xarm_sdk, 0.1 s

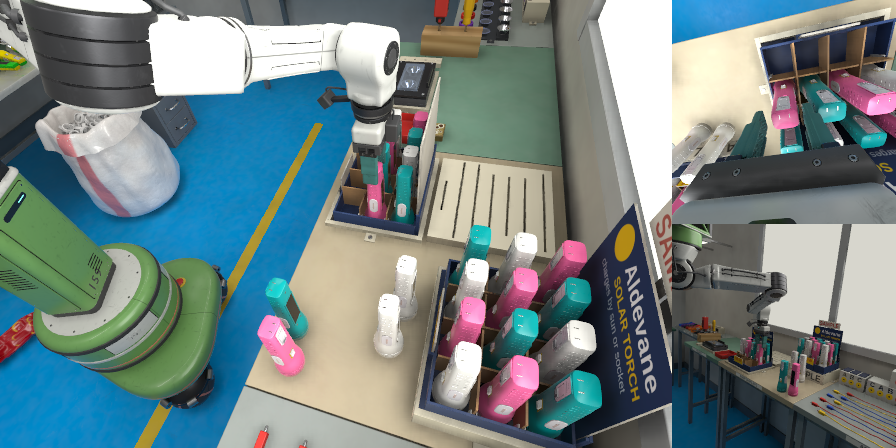R 840 -94 142, 0 0 -100, 36 93 0, 51. Base. Camera 786 -618 630, -5 63 -78, 99 -6 -11
arm.set_servo_cartesian([839.9, -94.4, 142.4, -180.0, 0.2, 158.7])
arm.set_gripper_position(461)
base.move(0.0, 0.0, 0.0)

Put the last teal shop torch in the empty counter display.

arm.set_servo_cartesian([831.4, -105.4, 165.0, -180.0, 0.2, 160.2])
arm.set_gripper_position(434)
